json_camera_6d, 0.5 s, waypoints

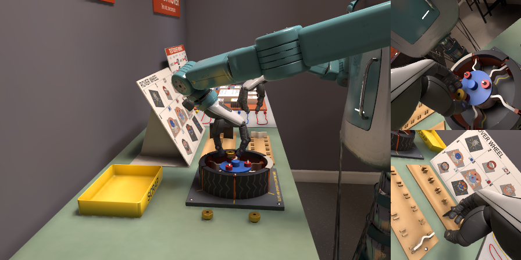R 212 -79 1273, 3 96 28, -98 8 -20, 24, tips 15 27 124, 24 66 125, 6 66 125. L 92 57 911, 3 96 29, -100 2 2, 27, tips 14 -26 124, 24 -68 125, 6 -68 125. Base. Camera 387, -2 -96 -27
{"right": {"position": [0.212, -0.079, 1.273], "rotation": [0.211, 0.265, -0.941, -0.977, 0.082, -0.196], "gripper": 0.024, "thumb": [0.015, 0.027, 0.124], "index": [0.024, 0.066, 0.125], "middle": [0.006, 0.066, 0.125]}, "left": {"position": [0.092, 0.057, 0.911], "rotation": [-0.010, 0.288, -0.958, -1.000, 0.023, 0.017], "gripper": 0.027, "thumb": [0.014, -0.026, 0.124], "index": [0.024, -0.068, 0.125], "middle": [0.006, -0.068, 0.125]}, "base": [0.000, 0.000, 0.000]}

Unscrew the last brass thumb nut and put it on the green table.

{"right": {"position": [0.212, -0.079, 1.273], "rotation": [0.211, 0.264, -0.941, -0.977, 0.081, -0.197], "gripper": 0.024, "thumb": [0.015, 0.027, 0.124], "index": [0.024, 0.066, 0.125], "middle": [0.006, 0.066, 0.125]}, "left": {"position": [0.092, 0.056, 0.910], "rotation": [-0.721, 0.199, -0.663, -0.692, -0.187, 0.697], "gripper": 0.027, "thumb": [0.015, -0.026, 0.124], "index": [0.024, -0.068, 0.125], "middle": [0.006, -0.067, 0.125]}, "base": [0.000, 0.000, 0.000]}
